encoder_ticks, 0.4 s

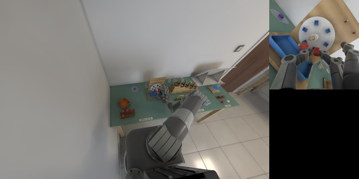R joints 56 91 11 84 -45 -91 71, 651 -267 89, 97 26 -3, 19 -65 74, 3, tips 0 -16 174, 30 95 176, 0 10 176, -30 95 176. Torso joints 916. Base. Camera 13 146 998, 61 -9 -79, -14 -99 0
2684,3082,2170,3002,1541,1007,2860,3,0,-16,174,30,95,176,0,10,176,-30,95,176,916,0,0,2048

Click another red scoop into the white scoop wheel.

2690,3079,2169,3011,1540,1003,2856,0,0,9,162,30,94,176,0,-21,160,-30,95,177,916,0,0,2049
